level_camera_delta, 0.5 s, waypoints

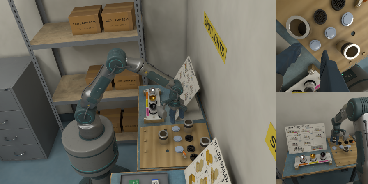R 112 1093 1130, -9 99 -6, -82 -10 -56, 60. Base. Camera 1183, -6 60 80, 99 10 0

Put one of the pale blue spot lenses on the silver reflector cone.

R498578500 B500500500
